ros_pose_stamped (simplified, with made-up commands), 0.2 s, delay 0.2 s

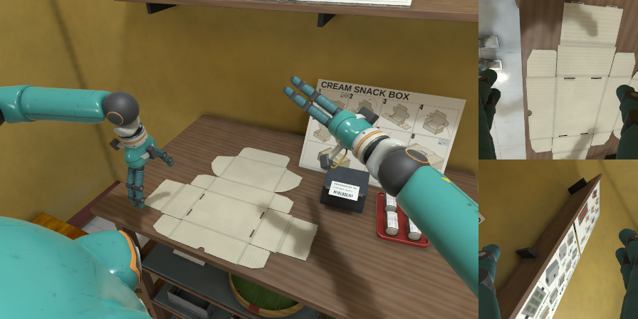R 570 -220 389, 68 73 7, -61 51 60, 126, tips 0 -75 146, 12 74 147, -12 74 147. L 450 154 152, 16 0 -99, 99 0 16, 126, tips 0 75 145, 12 -74 147, -12 -74 147. Base. Camera -14 -330 676, 72 36 -59, 42 -91 -4
right_pose: {position: {x: 0.5700, y: -0.2199, z: 0.3889}, orientation: {x: -0.060, y: 0.680, z: 0.490, w: 0.542}}
right_gripper: {position: 0.1261}
right_thumb: {thumb_x: 0.0000, thumb_y: -0.0749, thumb_z: 0.1456}
right_index: {index_x: 0.0115, index_y: 0.0737, index_z: 0.1467}
right_middle: {middle_x: -0.0115, middle_y: 0.0737, middle_z: 0.1467}
left_pose: {position: {x: 0.4498, y: 0.1536, z: 0.1518}, orientation: {x: 0.704, y: 0.705, z: 0.059, w: 0.056}}
left_gripper: {position: 0.1261}
left_thumb: {thumb_x: 0.0000, thumb_y: 0.0751, thumb_z: 0.1455}
left_index: {index_x: 0.0115, index_y: -0.0740, index_z: 0.1466}
left_middle: {middle_x: -0.0115, middle_y: -0.0740, middle_z: 0.1466}
base: {forward: 0.0000, left: 0.0000, turn_left: 0.000}

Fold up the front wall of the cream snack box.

right_pose: {position: {x: 0.6142, y: -0.1024, z: 0.3284}, orientation: {x: 0.029, y: 0.730, z: 0.492, w: 0.473}}
right_index: {index_x: 0.0115, index_y: 0.0736, index_z: 0.1468}
right_middle: {middle_x: -0.0115, middle_y: 0.0736, middle_z: 0.1468}
left_pose: {position: {x: 0.4498, y: 0.1538, z: 0.1516}, orientation: {x: 0.704, y: 0.705, z: 0.058, w: 0.056}}
base: {forward: 0.0000, left: -0.0002, turn_left: 0.000}
